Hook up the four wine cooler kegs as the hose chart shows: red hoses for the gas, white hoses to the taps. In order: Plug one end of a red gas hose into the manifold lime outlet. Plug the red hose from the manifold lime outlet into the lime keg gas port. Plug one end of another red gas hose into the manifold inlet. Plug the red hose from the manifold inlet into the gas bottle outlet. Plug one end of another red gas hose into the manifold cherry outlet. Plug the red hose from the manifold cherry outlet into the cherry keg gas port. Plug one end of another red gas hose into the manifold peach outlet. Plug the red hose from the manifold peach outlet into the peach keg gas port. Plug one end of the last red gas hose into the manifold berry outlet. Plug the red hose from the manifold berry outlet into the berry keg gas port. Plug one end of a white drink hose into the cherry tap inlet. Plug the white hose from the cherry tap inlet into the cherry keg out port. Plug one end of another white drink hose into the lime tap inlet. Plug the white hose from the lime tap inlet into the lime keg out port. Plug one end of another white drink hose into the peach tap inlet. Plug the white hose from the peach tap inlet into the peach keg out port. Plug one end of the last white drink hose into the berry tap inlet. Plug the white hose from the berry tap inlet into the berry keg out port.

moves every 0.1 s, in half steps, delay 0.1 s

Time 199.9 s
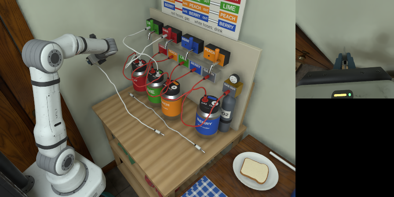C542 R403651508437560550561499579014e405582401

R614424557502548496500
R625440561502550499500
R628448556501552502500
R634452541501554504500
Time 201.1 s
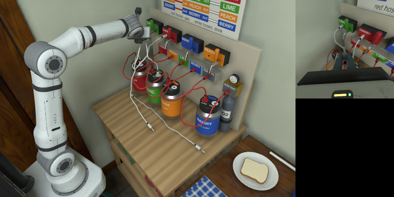C542 R481626505515563576598500481014e411580392

R605508390496552498500
R605508390500552497500
R605508390502550496500
R603508388503548498500
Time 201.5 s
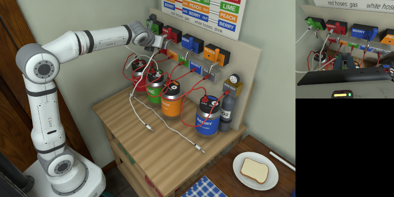C542 R502627482542563565585499447014e408578385

R605508390505548496500
R609514399505542496500
R612522419504532495500
R610538469502518496500
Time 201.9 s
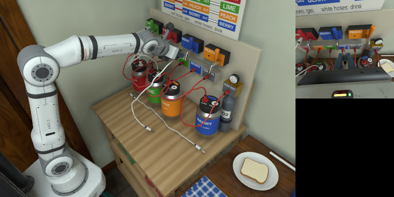C542 R527629459563559551563500422014e413579382

R600550519
R580544542500502500500
R556530538
R527514519
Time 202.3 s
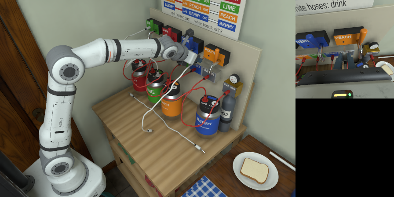C542 R544637464565559548560500420014e425584388

hold
R500502503
hold
hold
